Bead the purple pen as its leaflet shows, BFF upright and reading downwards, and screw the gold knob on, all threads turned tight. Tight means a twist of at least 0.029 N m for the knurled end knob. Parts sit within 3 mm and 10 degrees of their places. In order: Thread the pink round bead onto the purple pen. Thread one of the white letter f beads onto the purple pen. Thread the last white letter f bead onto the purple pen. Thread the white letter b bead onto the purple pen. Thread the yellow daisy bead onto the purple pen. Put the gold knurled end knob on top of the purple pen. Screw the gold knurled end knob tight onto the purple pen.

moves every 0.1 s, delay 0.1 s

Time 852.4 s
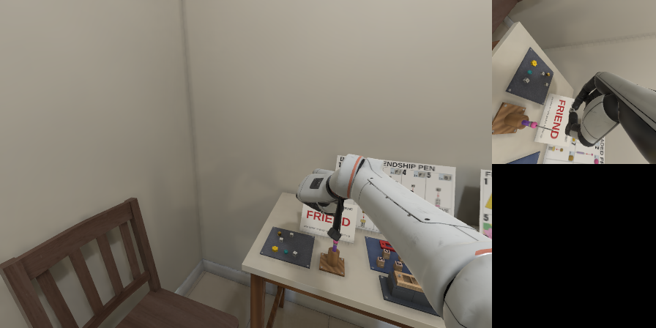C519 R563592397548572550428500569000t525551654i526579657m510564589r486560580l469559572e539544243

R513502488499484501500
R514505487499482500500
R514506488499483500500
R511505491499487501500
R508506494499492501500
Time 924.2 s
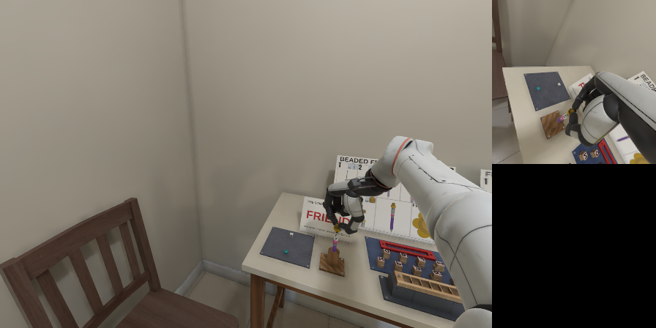C519 R570601388499600498478501598000t524551654i526581656m509562594r486558584l470558576e545544264

R500500498501530498500
R500499498501529499500m500502498r500502498l500501498
R500499499501529499500
R500500499501530498500
R500500499500530498500
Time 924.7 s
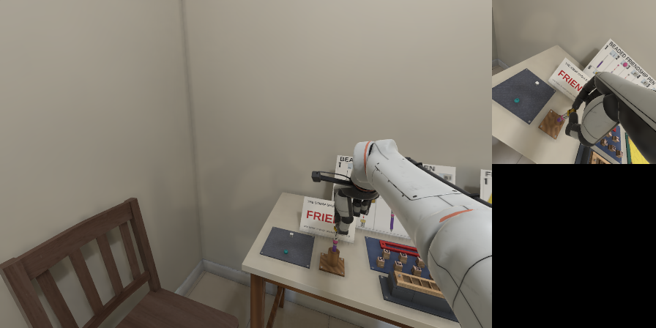C519 R570600388499600500534501594000t524551654i526581656m509564590r486560580l469559572e541543254

R499500498500531499500
R499500499499536499500
R500499499499540499500
R499500500499542499500
R499500499499543499500
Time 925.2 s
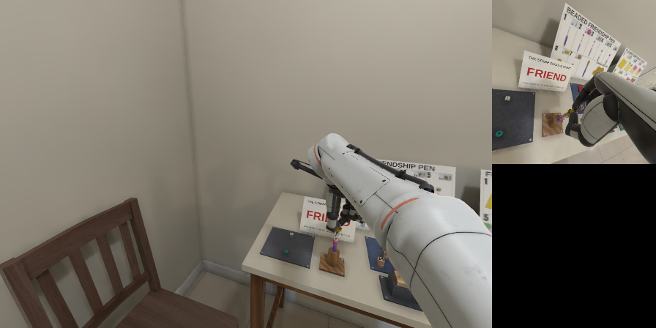C519 R570600387499600501586500551000t524551654i526581656m509564590r486560580l469559572e541544260

R499500499498543499500t501507497i501493497m500500499r499501499
R499500500498541500500
R499500500498537500500t501504499i501497499
R499500500498530500500t501500500i500501500m500500501r501499500
R499500500498520501500t501499500m500500501
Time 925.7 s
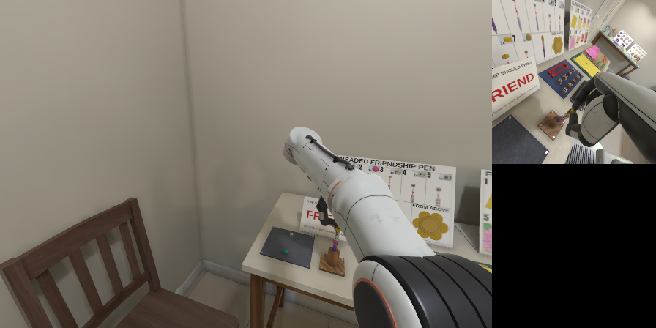C519 R570600387500600502596500473000t524551654i526581657m509564589r486560579l469559572e540550287

Rt500498500i499502500
R500501499499501500500t500497500i500502500
Rt500497500i500503500
Rt500497500
Rt500499500m500499502r499500502l500499502
